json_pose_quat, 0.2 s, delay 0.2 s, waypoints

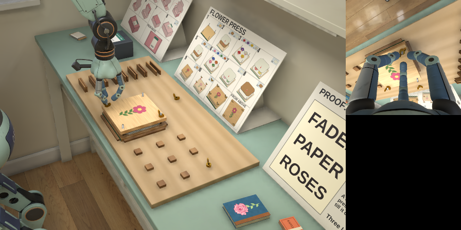R 382 4 894, -1 1 -100, 73 68 0, 20, tips 0 -18 146, 16 9 147, -15 9 147. Base. Camera 161 -1090 1632, 31 75 -59, 93 -36 3
{"arm": {"position": [0.382, 0.004, 0.894], "rotation": [0.003, -0.398, -0.917, -0.002], "gripper": 0.020, "thumb": [0.000, -0.018, 0.146], "index": [0.016, 0.009, 0.147], "middle": [-0.015, 0.009, 0.147]}, "base": [0.000, 0.000, 0.000]}

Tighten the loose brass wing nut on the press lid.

{"arm": {"position": [0.383, 0.008, 0.894], "rotation": [0.001, 0.057, -0.998, -0.003], "gripper": 0.019, "thumb": [0.000, -0.017, 0.147], "index": [0.015, 0.010, 0.147], "middle": [-0.016, 0.008, 0.147]}, "base": [-0.001, 0.000, 0.000]}
